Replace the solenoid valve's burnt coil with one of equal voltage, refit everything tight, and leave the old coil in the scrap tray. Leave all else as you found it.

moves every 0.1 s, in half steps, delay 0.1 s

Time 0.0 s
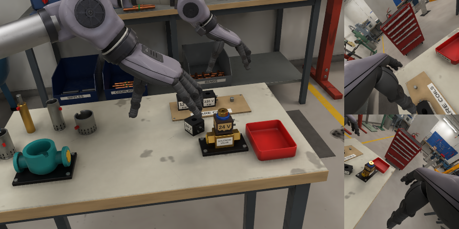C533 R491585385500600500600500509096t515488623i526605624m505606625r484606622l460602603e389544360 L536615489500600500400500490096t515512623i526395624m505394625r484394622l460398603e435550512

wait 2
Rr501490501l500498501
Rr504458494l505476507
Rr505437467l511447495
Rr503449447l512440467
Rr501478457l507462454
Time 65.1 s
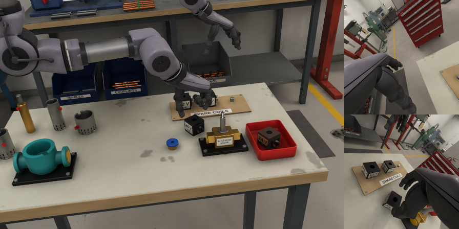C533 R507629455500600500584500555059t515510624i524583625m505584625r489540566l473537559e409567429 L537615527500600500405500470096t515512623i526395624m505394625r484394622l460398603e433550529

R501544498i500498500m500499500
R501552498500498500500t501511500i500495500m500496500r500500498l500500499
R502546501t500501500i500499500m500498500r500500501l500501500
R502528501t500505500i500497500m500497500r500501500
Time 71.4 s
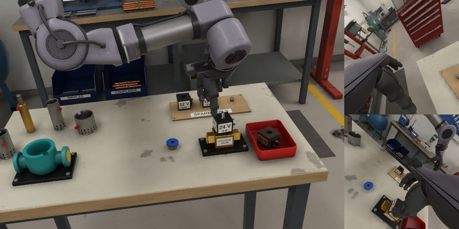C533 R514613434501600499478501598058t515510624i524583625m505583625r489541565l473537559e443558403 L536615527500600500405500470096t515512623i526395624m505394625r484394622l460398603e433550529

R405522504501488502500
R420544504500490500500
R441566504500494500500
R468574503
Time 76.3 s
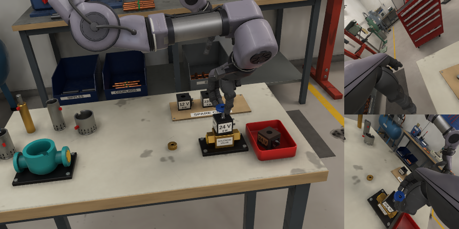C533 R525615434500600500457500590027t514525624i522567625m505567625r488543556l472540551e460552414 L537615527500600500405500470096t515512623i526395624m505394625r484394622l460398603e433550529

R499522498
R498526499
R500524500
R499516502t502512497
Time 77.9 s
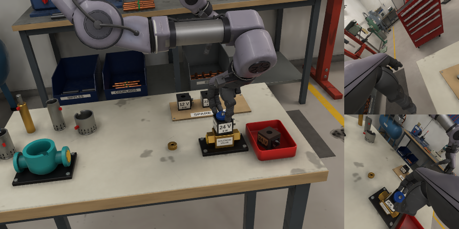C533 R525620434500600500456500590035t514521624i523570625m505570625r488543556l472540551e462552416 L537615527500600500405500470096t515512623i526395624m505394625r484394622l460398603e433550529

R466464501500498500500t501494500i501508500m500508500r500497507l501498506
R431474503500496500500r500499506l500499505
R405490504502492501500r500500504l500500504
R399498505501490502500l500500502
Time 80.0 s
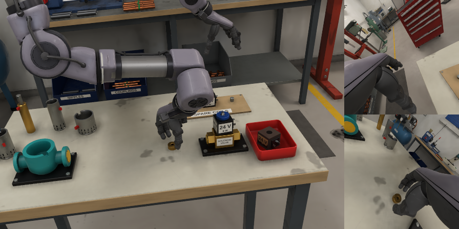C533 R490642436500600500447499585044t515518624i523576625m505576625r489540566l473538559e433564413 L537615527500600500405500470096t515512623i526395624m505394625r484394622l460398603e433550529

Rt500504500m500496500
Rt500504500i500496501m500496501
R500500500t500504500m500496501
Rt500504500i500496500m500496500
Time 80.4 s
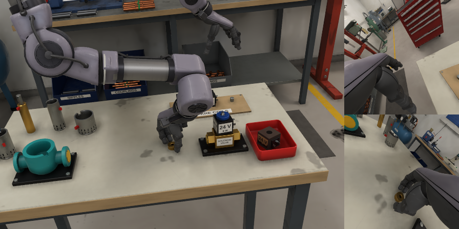C533 R490644436500600500447500585035t515522624i523572625m505571625r489540566l473538559e434564414 L537615527500600500405500470096t515512623i526395624m505394625r484394622l460398603e433550529

Rt500504500i499494500m500494500
Rt500504500i499494500m500494500
Rt500504500i499495500m500495500
R500500500498498499500t500505500i499494500m500494500
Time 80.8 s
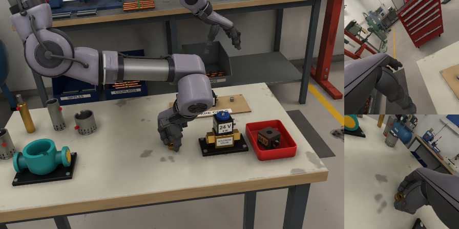C533 R490644436500600500447500585024t515526624i522566626m505565626r489540566l473538559e434564414 L537615527500600500405500470096t515512623i526395624m505394625r484394622l460398603e433550529

Rt499500500i499494500m500494500
R502502501500500500500t500505499i500497499m500498499r500500499
Rt501513496i500495498m500496497r500500497l500500498
Rt502521494i500494497m500495496
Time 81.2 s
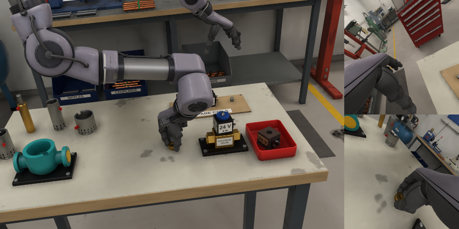C533 R490644436500600500446500584020t515526625i522561626m505561626r489540566l473538559e434564414 L537615527500600500405500470096t515512623i526395624m505394625r484394622l460398603e433550529

Rt502519494i499493497r500500497l500500497
Ri499491497m500492497r500500497
R498494499t502517495i499490497l500500498
R498474499m500491497r500500497l500500498
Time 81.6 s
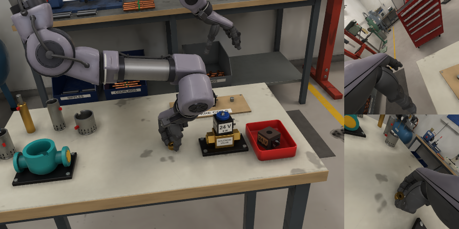C533 R491644436500600500446500584018t515530624i522563625m505562625r489540562l473538556e434564414 L537615527500600500405500470096t515512623i526395624m505394625r484394622l460398603e433550529

R500448500t502513497i499491498m500493498l500500498
R500422500500498500500t502512497i499492498m500494498r500501497l500501498
R504404499t502514497r500501497l500501498
R513400499500496500500t501516495i499491497m500493497l500501498
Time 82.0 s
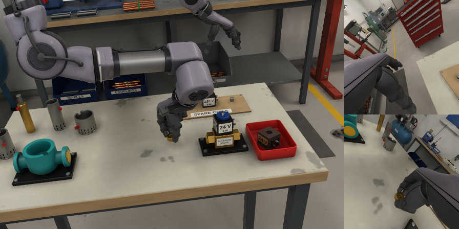C533 R491634436500600500446500584018t515529624i522562626m505561625r489540559l473538554e431563410 L537615527500600500405500470096t515512623i526395624m505394625r484394622l460398603e433550529

R532404499500494500500t501518495m500492497r500501498
R561426498501488502500i499490497l500501499
R586450497501484502500r500502499l500501499
R603476496500482500500t502518495l500501499
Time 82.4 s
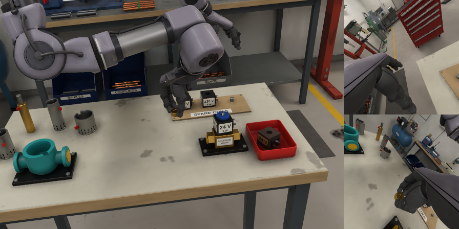C533 R497616435501600500442501581018t515529624i522562626m505561626r488542556l472539552e436561406 L536615527500600500405500470096t515512623i526395624m505394625r484394622l460398603e433550529

R603492496500482500500
R596498498500484500500
R577502499498488499500
R548512499498492499500
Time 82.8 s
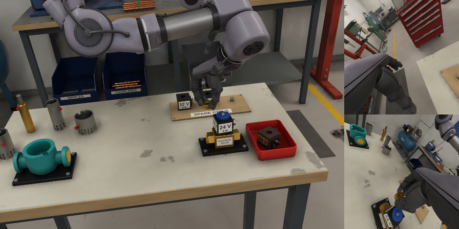C533 R518612434500600501432499573018t515529624i522563626m505561626r488543556l472540551e459554417 L537615527500600500405500470096t515512623i526395624m505394625r484394622l460398603e433550529

R523518498
R509512498
Rt502516495
Rt502512497i499492498m500494498
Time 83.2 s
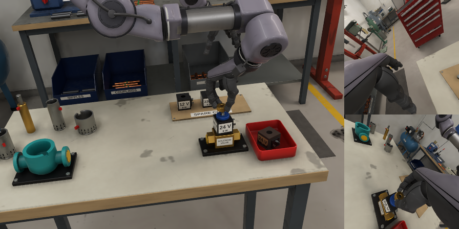C533 R525615434500600500429500571018t515529624i522563626m505561626r488543556l472540551e468548422 L537615527500600500405500470096t515512623i526395624m505394625r484394622l460398603e433550529

hold
R500502500m500494497
R500508500
R500512500
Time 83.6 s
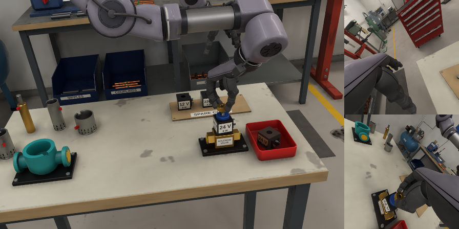C533 R525615434500600500430500571018t516529625i522563626m505561626r488543556l472540551e468548422 L537615527500600500405500470096t515512623i526395624m505394625r484394622l460398603e433550529

R500514500
R500510500
Rt501515496i500494498m500496499
Rt501516496i500493498m500496499
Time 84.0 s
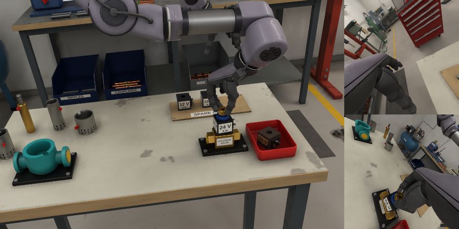C533 R525617434500600500430500571018t516528625i522562626m505560625r488543556l472540551e469548423 L537615527500600500405500470096t515512623i526395624m505394625r484394622l460398603e433550529

Rt501518494i499492497m500495498
Rt501519494m500494498
R499502502500504500500i499491497
R499502502500520500500
R499502502501544498500
R499502502501576498500
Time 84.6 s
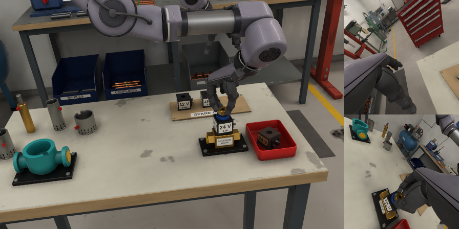C533 R525617434500600500434500575018t515529625i522562625m505560625r488543556l472540551e467549422 L537615527500600500405500470096t515512623i526395624m505394625r484394622l460398603e433550529

R500502500501602498500
R500502500502612501500
R500502500502616499500
R500502500502616499500
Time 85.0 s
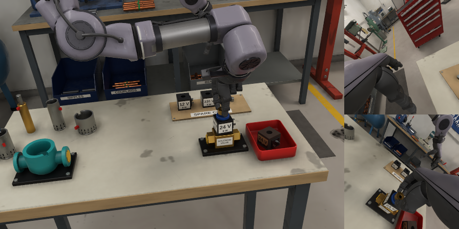C533 R525617434500600499492501600018t514529624i522562625m505561625r488543556l472540551e451556408 L537615527500600500405500470096t515512623i526395624m505394625r484394622l460398603e433550529

R498502499501614498500
R498502499501614498500
R498502499501614498500
R498502499501614498500
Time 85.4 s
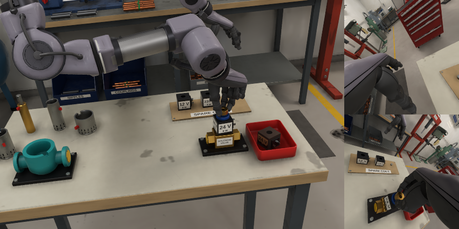C533 R525617434500600499568501573018t514529624i522562626m505561625r488543556l472540551e431562405 L537615527500600500405500470096t515512623i526395624m505394625r484394622l460398603e433550529

R498502499501614498500
R498502499498614499500
R498502499498614499500t504517495m500492497
R498502501498616499500
